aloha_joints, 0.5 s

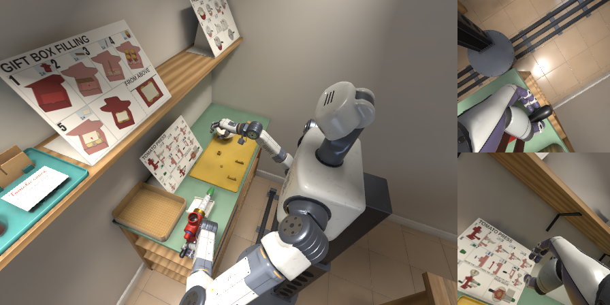R joints -3 15 9 132 13 -55 8, 534 -292 1137, 61 0 -79, 79 -5 61, 32, tips 15 24 124, 24 71 125, 6 71 125, -10 40 66, -21 40 59. L joints 45 42 -93 103 30 -72 -97, 451 220 846, 78 17 -60, 62 -3 79, 27, tips 18 -25 125, 25 -67 125, 6 -67 125, -10 -42 57, -22 -41 51. Torso joints 868. Base. Camera 196 510 1891, 21 -67 -72, -93 -36 6
[0.785, 0.736, -1.629, 1.799, 0.515, -1.259, -1.698, 0.28, 0.018, -0.025, 0.125, 0.025, -0.067, 0.125, 0.006, -0.067, 0.125, -0.010, -0.042, 0.057, -0.022, -0.041, 0.051, -0.051, 0.260, 0.156, 2.297, 0.220, -0.958, 0.133, 0.33, 0.015, 0.024, 0.124, 0.024, 0.071, 0.125, 0.006, 0.071, 0.125, -0.010, 0.040, 0.066, -0.021, 0.040, 0.059, 0.868, 0.000, 0.000, 0.000]

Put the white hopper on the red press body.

[0.784, 0.739, -1.630, 1.808, 0.513, -1.262, -1.695, 0.44, 0.015, -0.018, 0.125, 0.024, -0.075, 0.125, 0.006, -0.076, 0.125, -0.010, -0.040, 0.066, -0.021, -0.039, 0.059, -0.050, 0.270, 0.159, 2.295, 0.226, -0.967, 0.130, 0.30, 0.015, 0.024, 0.125, 0.023, 0.069, 0.125, 0.006, 0.069, 0.125, -0.010, 0.040, 0.066, -0.021, 0.039, 0.060, 0.868, 0.000, 0.000, 0.000]
